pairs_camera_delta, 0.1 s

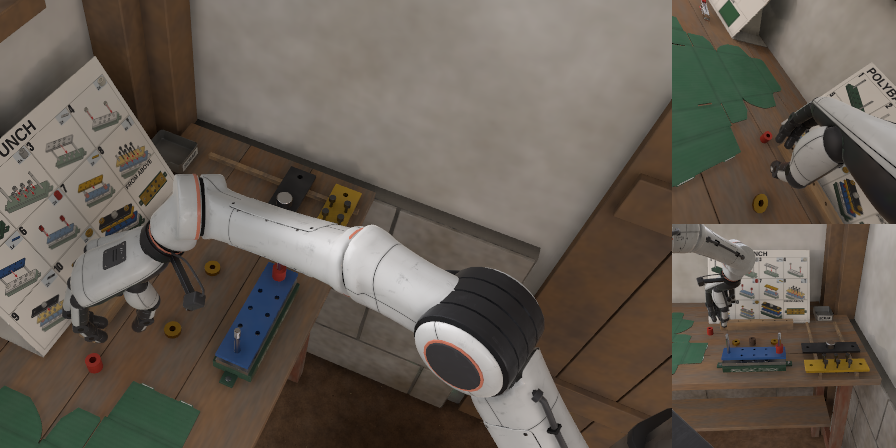R -342 160 1000, -14 61 78, -97 7 -22, 35, tips 21 39 176, 34 95 178, 8 95 178, -14 57 94, -31 55 85. Base. Camera 997, 12 -61 -78

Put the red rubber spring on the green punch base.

position x=-25 y=+16 z=-16 rotation rx=+0.7 ry=-5.2 rz=-6.0 grip=-1 thumb thumb_x=+0 thumb_y=+0 thumb_z=+0 index index_x=+0 index_y=+0 index_z=+0 middle middle_x=+0 middle_y=+0 middle_z=+0 ring ring_x=+0 ring_y=+0 ring_z=+0 little little_x=+0 little_y=+0 little_z=+0
